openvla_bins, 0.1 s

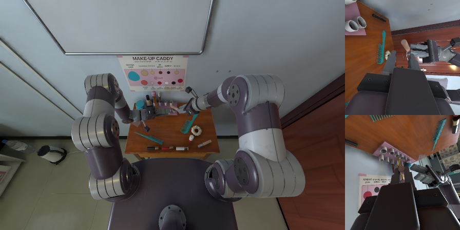R 50 -31 740, -58 16 80, -51 70 -51, 14. L -34 -19 750, 95 -12 30, 27 -25 -93, 36. Base. Head 0 57. Camera 1551, 0 -54 -84

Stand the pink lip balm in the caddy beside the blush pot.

128 128 128 128 128 128 1 129 123 128 105 141 118 98 128 128 128 128 128
